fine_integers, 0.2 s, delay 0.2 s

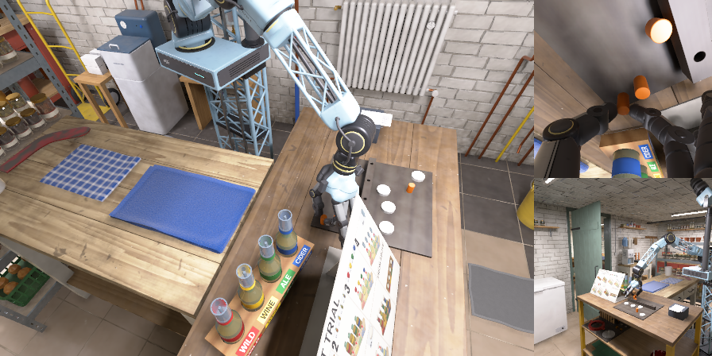R 289 770 47, 27 -8 -96, 27 96 -1, 14, tips 0 -20 176, 30 112 168, 0 18 178, -30 115 165. Base. Camera 742 1009 776, -47 -48 -74, -65 76 -8
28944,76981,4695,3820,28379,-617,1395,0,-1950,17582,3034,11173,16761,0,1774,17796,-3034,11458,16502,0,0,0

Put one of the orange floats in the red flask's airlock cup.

29033,76905,6588,3693,28393,-612,0,0,-1344,17399,3034,10222,17308,0,878,17500,-3034,10210,17333,-2,0,1
